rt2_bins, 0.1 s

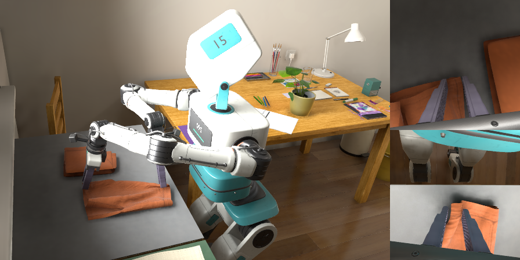R 264 -48 812, -7 28 -96, 14 95 27, 29. L 551 -128 813, 24 -14 -96, -14 -98 11, 32. Base. Camera 670 1104 1739, -36 -80 -49, -92 37 8

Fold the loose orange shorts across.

0 128 125 133 124 129 125 182 127 126 133 126 128 127 184 128 128 128
